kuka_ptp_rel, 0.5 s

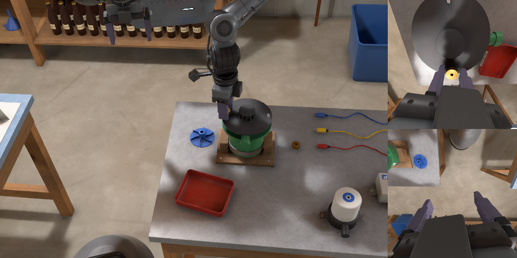R joints 140 33 -91 128 -84 50 -172, 299 -112 1158, 0 0 -100, 0 -100 0, 94. L joints 129 25 -127 113 -59 25 -121, 448 141 972, 0 0 -100, 91 -41 0, 34. Torso joints 579. Base. Camera 1409 34 1973, -67 1 -74, 8 100 -6

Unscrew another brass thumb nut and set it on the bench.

L: PTP_REL {A1 1.43, A2 -0.62, A3 -1.98, A4 0.30, A5 2.40, A6 0.63, A7 -24.95}
L: GRIP(0.5)
